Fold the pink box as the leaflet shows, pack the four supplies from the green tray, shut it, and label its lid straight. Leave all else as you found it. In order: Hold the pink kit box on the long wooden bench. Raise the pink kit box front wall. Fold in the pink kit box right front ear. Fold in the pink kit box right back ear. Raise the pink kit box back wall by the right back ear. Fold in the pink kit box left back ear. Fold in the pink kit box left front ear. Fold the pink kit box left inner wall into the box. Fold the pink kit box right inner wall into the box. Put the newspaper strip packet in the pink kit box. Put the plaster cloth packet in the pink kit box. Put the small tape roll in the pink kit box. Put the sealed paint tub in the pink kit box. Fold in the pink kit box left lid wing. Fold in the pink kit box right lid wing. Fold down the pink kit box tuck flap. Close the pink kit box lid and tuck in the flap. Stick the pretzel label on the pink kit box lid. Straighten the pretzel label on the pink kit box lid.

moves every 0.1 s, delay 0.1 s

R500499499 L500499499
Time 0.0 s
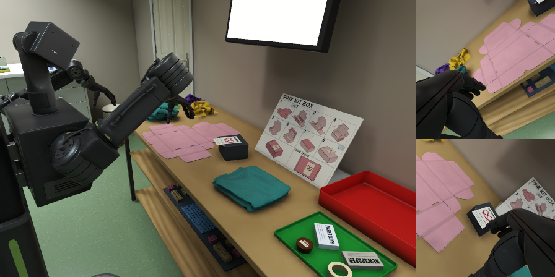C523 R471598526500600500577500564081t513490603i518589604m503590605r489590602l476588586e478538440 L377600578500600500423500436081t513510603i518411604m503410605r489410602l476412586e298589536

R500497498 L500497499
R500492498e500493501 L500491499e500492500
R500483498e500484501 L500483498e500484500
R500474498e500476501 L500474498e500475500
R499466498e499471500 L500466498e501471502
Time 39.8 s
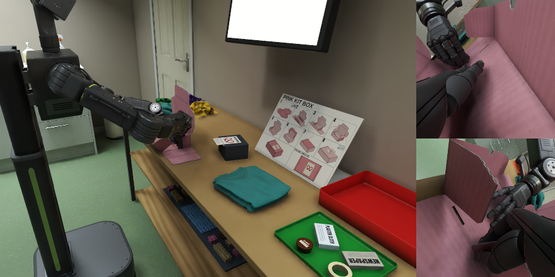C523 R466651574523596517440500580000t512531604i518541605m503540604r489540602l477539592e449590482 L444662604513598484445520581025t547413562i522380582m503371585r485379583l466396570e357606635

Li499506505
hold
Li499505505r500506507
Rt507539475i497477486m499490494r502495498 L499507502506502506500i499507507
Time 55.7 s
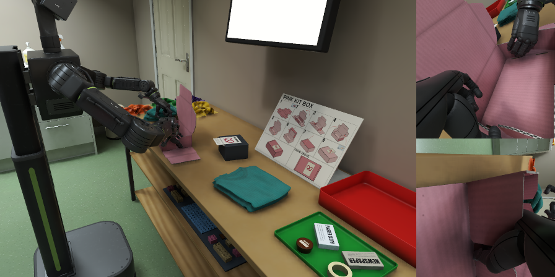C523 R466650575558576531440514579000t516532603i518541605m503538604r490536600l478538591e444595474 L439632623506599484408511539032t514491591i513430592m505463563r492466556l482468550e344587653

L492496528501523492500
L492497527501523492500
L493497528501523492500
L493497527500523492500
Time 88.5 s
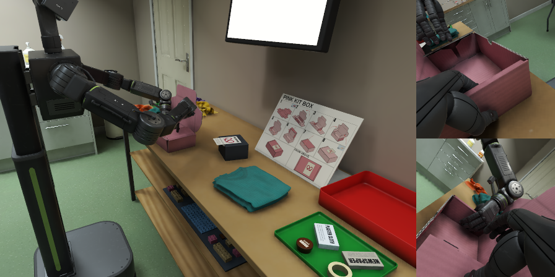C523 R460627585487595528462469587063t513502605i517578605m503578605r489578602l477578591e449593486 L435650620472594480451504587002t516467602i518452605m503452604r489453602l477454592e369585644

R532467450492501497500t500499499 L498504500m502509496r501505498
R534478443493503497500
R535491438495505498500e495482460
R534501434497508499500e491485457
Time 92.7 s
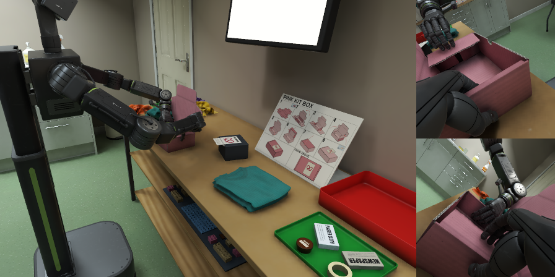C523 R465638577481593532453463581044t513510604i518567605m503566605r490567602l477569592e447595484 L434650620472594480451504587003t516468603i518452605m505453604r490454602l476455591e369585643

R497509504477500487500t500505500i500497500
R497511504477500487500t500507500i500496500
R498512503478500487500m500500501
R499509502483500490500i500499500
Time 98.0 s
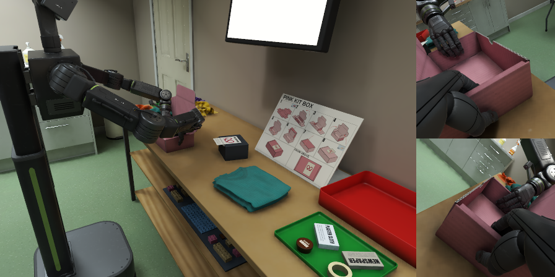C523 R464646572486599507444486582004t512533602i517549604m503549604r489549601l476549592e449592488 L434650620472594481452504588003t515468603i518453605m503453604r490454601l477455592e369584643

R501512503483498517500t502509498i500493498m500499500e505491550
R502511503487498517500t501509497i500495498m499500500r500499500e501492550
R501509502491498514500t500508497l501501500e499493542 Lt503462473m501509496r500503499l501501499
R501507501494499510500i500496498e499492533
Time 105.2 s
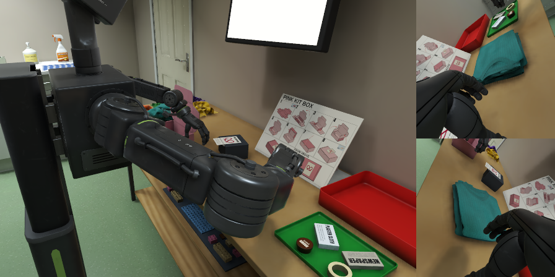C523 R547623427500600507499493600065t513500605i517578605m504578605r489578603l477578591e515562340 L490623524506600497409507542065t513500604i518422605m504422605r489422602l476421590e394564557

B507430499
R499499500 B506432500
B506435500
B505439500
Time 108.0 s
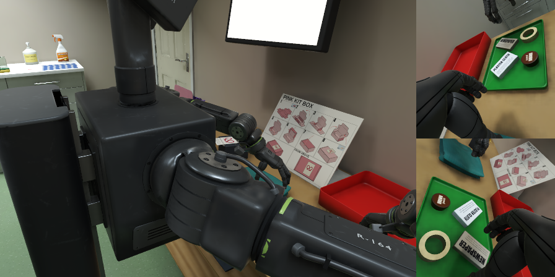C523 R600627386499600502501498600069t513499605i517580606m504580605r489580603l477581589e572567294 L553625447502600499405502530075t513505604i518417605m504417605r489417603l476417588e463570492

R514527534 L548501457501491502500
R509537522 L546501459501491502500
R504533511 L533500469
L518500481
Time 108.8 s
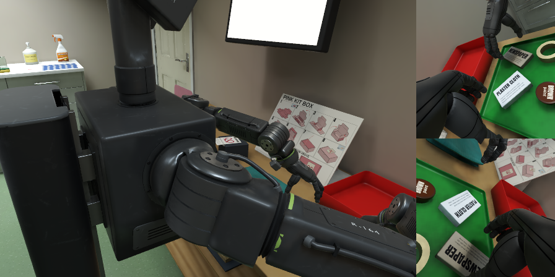C523 R605639398500600500503500600069t513499605i517580606m504580605r489580603l477581589e576573310 L571625432500600500402500518075t513505604i518417605m504417605r489416603l476417588e488575481

hold
hold
R498510500t500505500i500496500m500495500r500496500l500499501 L499499500
R496521501
R496530501i500496500m500495500r500496500l500498501
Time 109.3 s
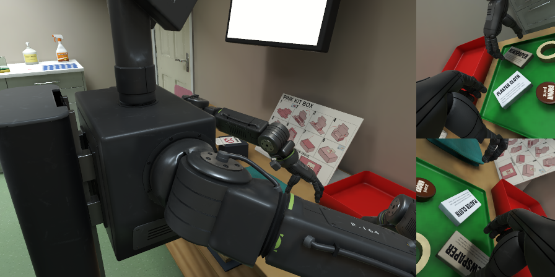C523 R605641397500600500503500600064t513501605i517578606m504577605r489578603l477581589e576574310 L571625432500600500402500518075t513505604i518417605m504417605r489416603l476417588e488575481

R497531501t500504500i500496500m500495500r500496500l500495502
R498523500t500504500i500496500m500495500r500496500l500495502
Rt500504500i500496500m500495500r500496500
R498505500t500504500i501496500m500495500r500496500l500495500
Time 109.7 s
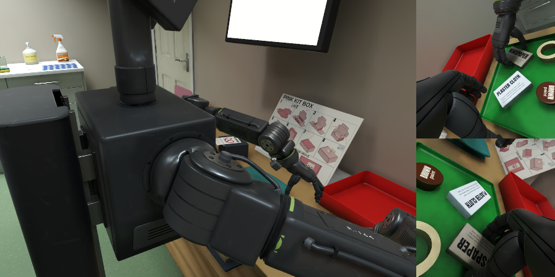C523 R604649398500600500503500600054t513506605i517573605m504571605r489573602l477576592e575578312 L572625432500600500402500518075t513505604i518417605m504417605r489416603l476417588e488575481

Rt500504500i501496500m500495500r500495500l500496500
R499501500t500504500i500495500m500495500r500495500l500497500
Rt500499500i500495500m500501500r500495500l500496500
Ri500495500m500501500r500495500l500495500
Rt500505500i500499500m500499500r500498500l500494500
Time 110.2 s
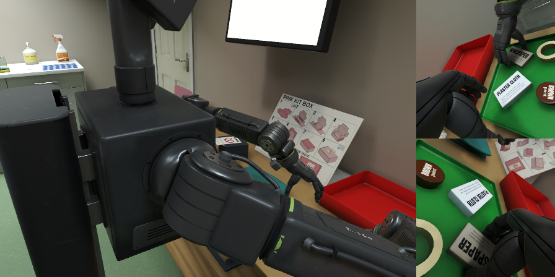C523 R604650398500600500503500600048t513507605i518568606m504568605r489567603l477570592e575579312 L571625432500600500402500518075t513505604i518417605m504417605r489416603l476417588e488575481

Rt500512499i500498499m500497499
Rt501516498i500497499m500496499r500499499
Rt500514499i500495500
Rt500513499i500493500m500495500l500499500
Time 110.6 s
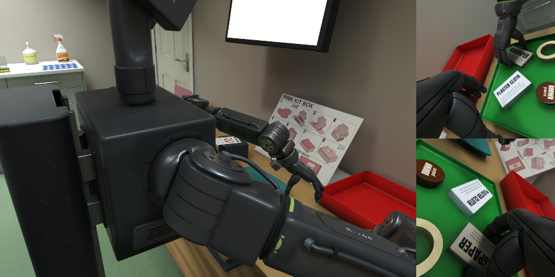C523 R604650398500600500503500600046t513509604i518568605m504567605r489567602l477564592e575579312 L571625432500600500402500518075t513505604i518417605m504417605r489416603l476417588e488575481

Rr500498500
hold
Rm500495499
hold
R498500501
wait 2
R499499500
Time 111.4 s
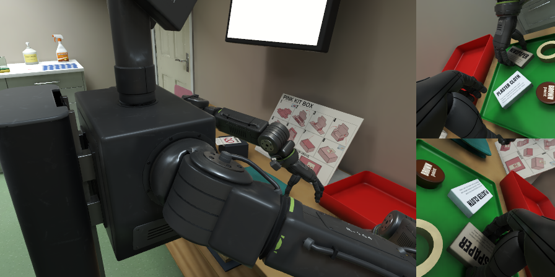C523 R604650398500600500503500600045t513509604i518567606m503567605r489567602l477563592e575579313 L571625432500600500402500518075t513505604i518417605m504417605r489416603l476417588e488575481

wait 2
R499482500t499513499m500496499e504489499
R499466499
R497453495 L502500497
R494450488501500500500 L505500494
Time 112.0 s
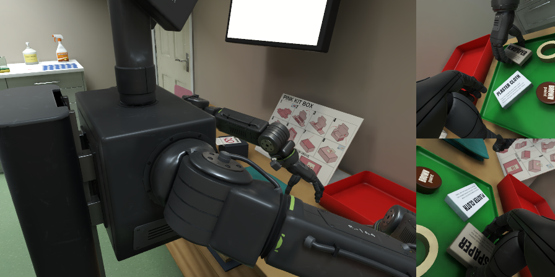C523 R604645398500600500503500600045t513509605i518567606m503567605r489567602l477563592e576577312 L572625432500600500402500518075t513505604i518417605m504417605r489416603l476417588e488575481

R489455476501499500500 L513501488
R485462464502499501500 L520502483
R481469452503499501500 L527503477
R478475444503499501500 L531505473
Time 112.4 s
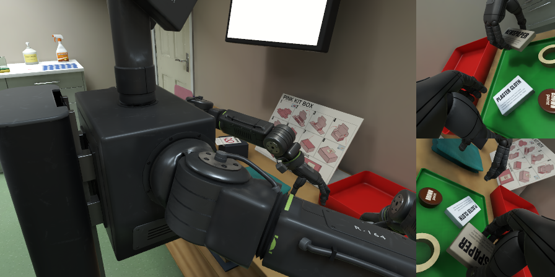C523 R601632391501600502502498600045t513509605i518567606m503567605r489567602l477563592e575570303 L576626428500600500402500518075t513505604i518417605m504417605r489416603l476417588e492576479

R476478441504498500500 L533507471
R476481442503498500500 L531513473500499499500e531506468
R479485451503498501500 L523527480
R484490463502499501500 L514539488
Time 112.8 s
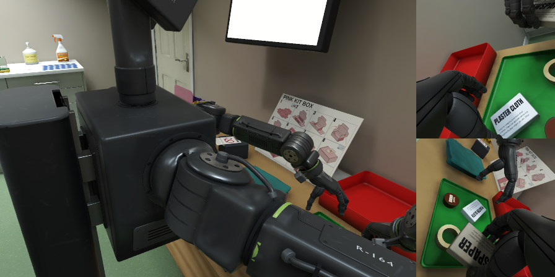C523 R595625373501600506501494600045t513509605i518567606m503567605r489567602l477563592e567565284 L586629420499600500402499518075t513505604i518417605m504417605r489416603l476417588e501577470

R490494477 L506536495
R494497489
hold
hold
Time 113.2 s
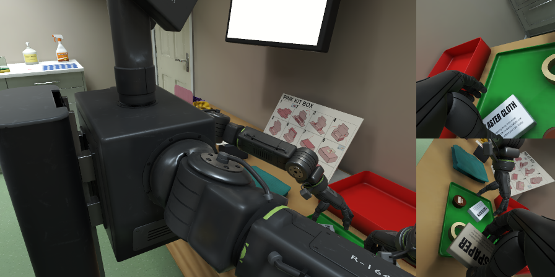C523 R592623366500600507500493600045t513509605i518567606m503567605r489567602l477563592e561562276 L589639418500600500402500518075t513505604i518417605m504417605r489416603l476417588e504582465

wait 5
L498499501
hold
hold
L499499501
hold
hold
hold
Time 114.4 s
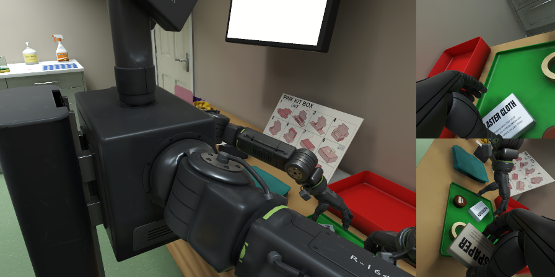C523 R592623365500600507500493600045t513509605i518567606m503567605r489567602l477563592e561562276 L589639418500600500402500517075t513505604i518417605m504417605r489416603l476417588e504583465

L499510500500499500500t500495500i500506500m500505500r500504500l500497499
L499521499
L499530499t500495500i500505500m500505500r500504500l500498499
L499531499500499500500t500495500i500505500m500505500r500504500
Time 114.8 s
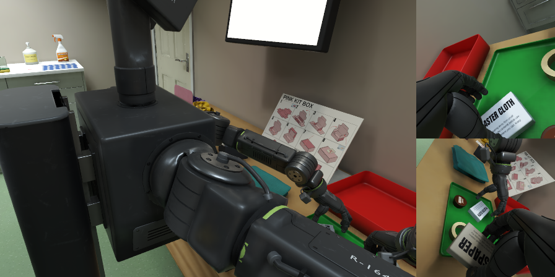C523 R592623365500600507500493600045t513509605i518567606m503567605r489567602l477563592e561562276 L589643418500600500401500517066t513500605i518422605m504421605r489420602l476415587e504584464

L499523500t500495500i500506500m500505500r500504500
Lt500495500m500505500r500504500
L499506500t500495500i500505500m500505500r500504500
Lt500495500i500505500m500505500r500504500
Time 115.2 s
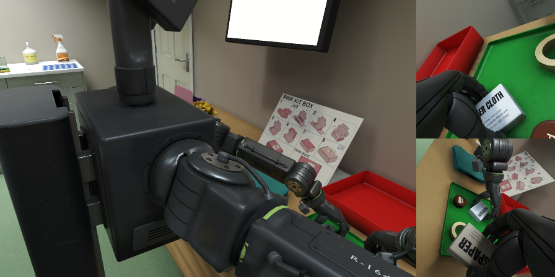C523 R592623365500600507500493600045t513509605i518567606m503567605r489567602l477563592e561562276 L589650418500600500401500516055t513495604i518428605m504427605r489425602l476414587e504588461

Lt499500500i500502500m500505500r500504500
L499501500t500499500m499500500r500505500l500497498
Lt500494500i500503500m499500500r500507500
Lt501488500i500505500m500501500
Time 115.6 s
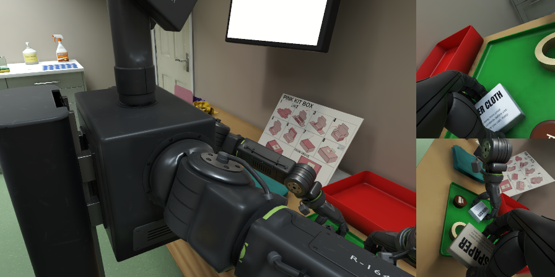C523 R592623365500600507500493600045t513509605i518567606m503567605r489567602l477563592e561562276 L589650418500600500401500516053t513495604i518430605m503430605r490430602l476413586e504588461

Lt501486500i500506500m500503500r500501500l500498499
Lr500501499l500498499
Lt501487499i500507499m500503499l500499500
Ll500501501
L499497500
L498481500e503489505
L498463501
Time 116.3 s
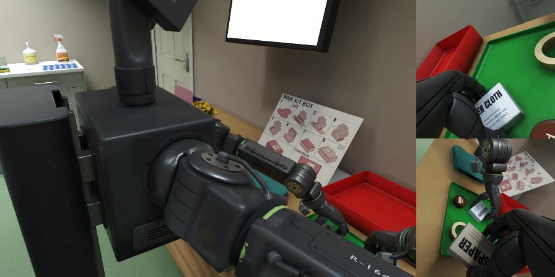C523 R592623365500600507500493600045t513509605i518567606m503567605r489567602l477563592e561562276 L589650418500600500401500516051t513493605i518431605m503430605r489430602l476411585e504588461

L494451505
L488449510500501500500
L477457519500503499500
L466467528500505499500
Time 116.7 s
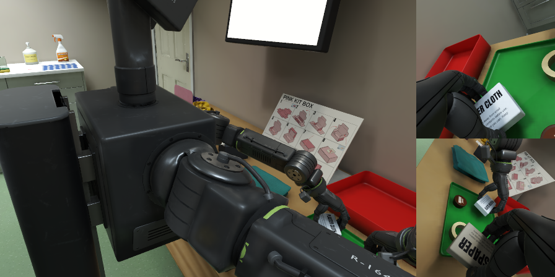C523 R592623365500600507500493600045t513509605i518567606m503567605r489567602l477563592e561562276 L588638419500600500401500516051t513493605i518430605m503430605r489430602l476411585e503582465

L455477537499507499500e458483544
L447484543499508499500
L443487547499508498500t499488499l500501501
L441489549499509498500
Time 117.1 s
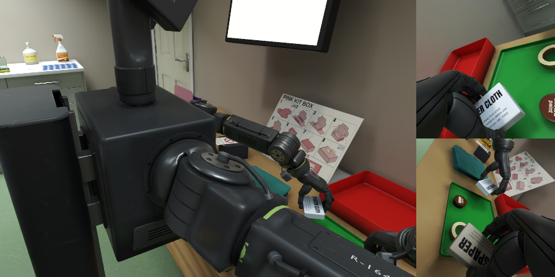C523 R592623366500600507500493600045t513509605i518567606m503567605r489567602l477563592e561562276 L577630428502600500402502522051t513493605i518430605m503430605r489430602l476411585e492577478

Rt498513498i499494499r501499500 L440490549499509498500
L440491550499509499500
L440491549499509499500
L440491550499508499500
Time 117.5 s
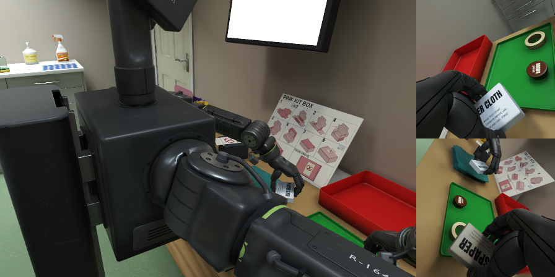C523 R592623366500600507500493600045t511509604i517567605m503567605r490567602l477563592e561562276 L559627443504600499405505531051t513493604i518431605m503430605r489430602l476412586e471573489

Rt501513499 L440491550499508498500
L443491547499508498500e433477506
L458493535
L475495520
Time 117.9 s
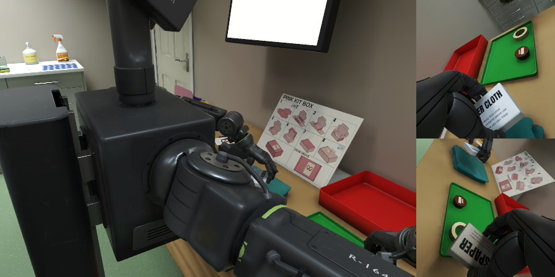C523 R592623366500600507500493600045t511509604i517567605m503567605r490567602l477563592e561562276 L541624458506600497408507539051t513493604i518431605m503430605r489430602l476412586e449567494

hold
hold
hold
hold
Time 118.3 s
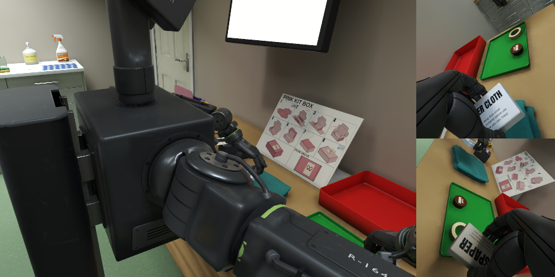C523 R592623366500600507500493600045t512509604i517567605m503567605r490567602l477563592e561562276 L535623463507600497409507542051t513493604i518431605m503430605r489430602l476412586e442564494

hold
B500503500
Rt502513499r500498500 B499508500
B498515500
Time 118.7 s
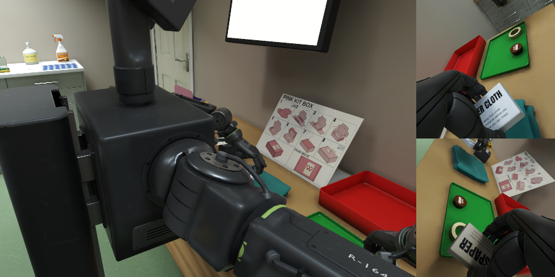C523 R591623366500600507500493600045t512509604i517567605m503567605r490567602l477563592e560562276 L535623463506600497409507542051t513493604i518431605m503430605r489430602l476412586e442564494

B498522500
B498528500
B497533501
B496539501
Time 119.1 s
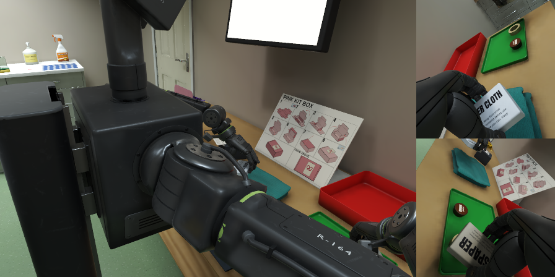C523 R586623374500600507500493600045t513509604i517567605m503567605r490567602l477563592e556562283 L529623471506600497409507542051t513493604i518431605m503430605r489430602l476412586e437564501

B496544501
B495549500
B495554501
B494559501
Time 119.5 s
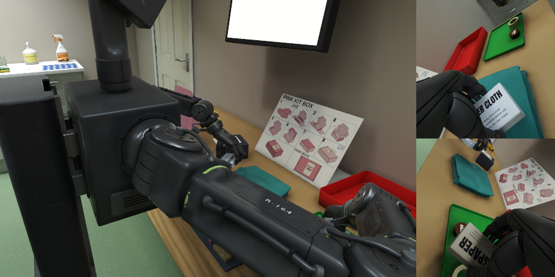C523 R575623389500600507500493600045t513509604i517567605m503567605r490567602l477563592e545562298 L518623486506600497409507541051t513493604i518431605m503430605r489430602l476412586e426564515

Rt499513499r499499500 B494562501
B494565500
B494569501
B493572501
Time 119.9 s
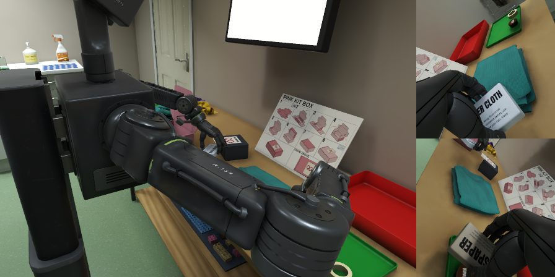C523 R559623411500600507499493600045t513509605i517567605m503567605r489567603l477563592e530562318 L502623508506600497409507541051t513493604i518431605m503430605r489430602l476412586e411564536

B493574501
B493575501
B493576501
B492576501
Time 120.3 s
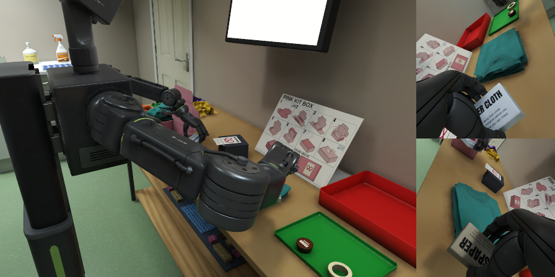C523 R541623437500600507499493600045t513509605i517567605m503567605r489567603l477563592e513562344 L483623534506600497409507541051t513493604i518431605m503430605r489430602l476412586e392564560

B492577501
B493576501
B493575501
B493573501
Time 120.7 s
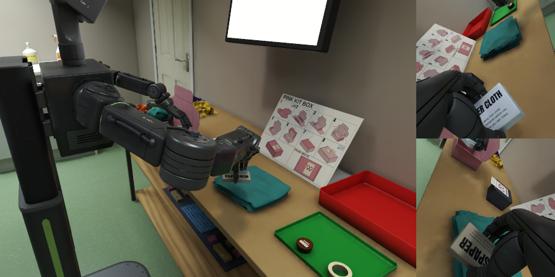C523 R521623463500600507499493600045t513509605i517567605m503567605r489567603l477563592e494562370 L464623559507600497409507541051t513493604i518431605m503430605r489430602l476412586e373564586

B493572501
B494569501
B494566501
B494562501
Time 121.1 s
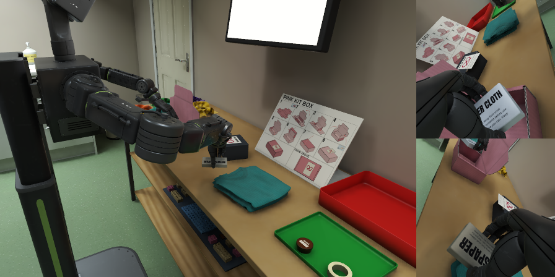C523 R504623487500600507499493600045t513509605i517567605m503567605r489567603l477563592e476562394 L446623584507600497409507540051t513493604i518431605m503430605r489430602l476412586e354564610

B494558500
B495554500
B495549501
Lt501487499i499507500m500503500r501502501 B496544501
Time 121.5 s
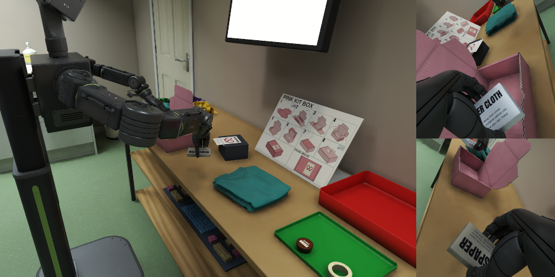C523 R489623506500600507498493600045t513509605i517567605m503567605r489567603l477563592e461562414 L431623603507600497409507540051t513493604i518431605m503430605r489430602l476412586e339564630

B496539501
B497534500
Rt498513498i501493499r501498500 B497527500
B498521500
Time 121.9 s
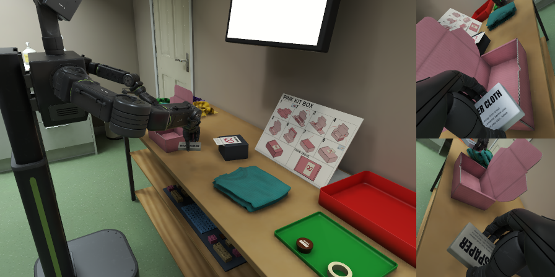C523 R480623519500600507498493600045t513509605i517567605m503567605r489567603l477563592e451562428 L422623616507600497409507540051t513493604i517430605m503430605r490430603l476412586e329564643

L500499498 B499515500
B499509500
Rt501513499i500495500
hold
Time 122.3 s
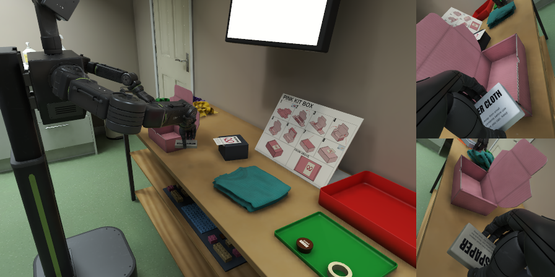C523 R477623524500600507498493600045t511509604i518566605m503567605r490567603l477563592e447562433 L418623620507600497409507540051t513493604i517430605m503430605r490430603l476412586e325564649

hold
hold
hold
hold
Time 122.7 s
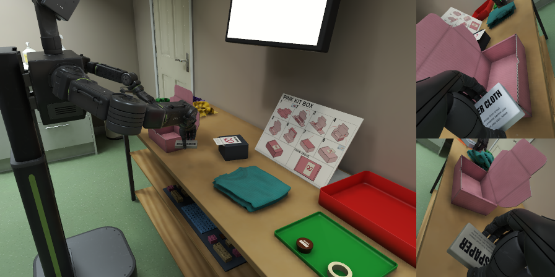C523 R477623523500600507498493600045t512509604i518567605m503567605r490567603l477563592e447562433 L419623620506600497409507540051t513493604i517430605m503430605r490430603l476412586e325564649

R496500512499496500500 L511502493501507501500
R493500523499492500500t502513499i500494499r499498499 L524504485501515501500
R491501533499489499500 L536506479502521502500
R491501538498487499500 L541507477502524502500t499488500
